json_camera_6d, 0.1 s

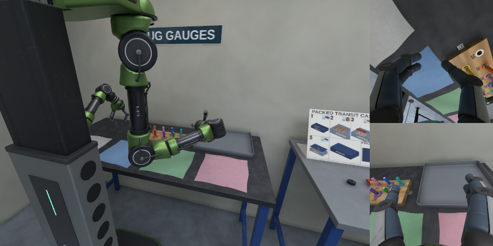R 117 18 1006, 19 0 98, 98 8 -19, 126, tips 0 -75 146, 12 74 147, -12 74 147. L -451 -10 1194, 0 93 38, 85 -20 48, 39, tips 0 29 145, 12 -28 146, -12 -28 146. Base. Camera 577, 1 -93 -38
{"right": {"position": [0.117, 0.018, 1.006], "rotation": [0.080, -0.997, -0.020, 0.979, 0.082, -0.186], "gripper": 0.126, "thumb": [0.000, -0.075, 0.146], "index": [0.012, 0.074, 0.147], "middle": [-0.012, 0.074, 0.147]}, "left": {"position": [-0.451, -0.010, 1.194], "rotation": [-0.519, -0.324, 0.791, 0.855, -0.196, 0.481], "gripper": 0.039, "thumb": [0.000, 0.029, 0.145], "index": [0.012, -0.028, 0.146], "middle": [-0.012, -0.028, 0.146]}, "base": [0.000, 0.000, 0.000]}

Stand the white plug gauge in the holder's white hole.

{"right": {"position": [0.117, 0.018, 1.006], "rotation": [0.079, -0.997, -0.019, 0.979, 0.082, -0.187], "gripper": 0.126, "thumb": [0.000, -0.075, 0.146], "index": [0.012, 0.074, 0.147], "middle": [-0.012, 0.074, 0.147]}, "left": {"position": [-0.515, -0.008, 1.187], "rotation": [-0.643, -0.294, 0.707, 0.766, -0.240, 0.597], "gripper": 0.040, "thumb": [0.000, 0.029, 0.145], "index": [0.012, -0.028, 0.146], "middle": [-0.012, -0.028, 0.146]}, "base": [0.000, 0.000, 0.000]}
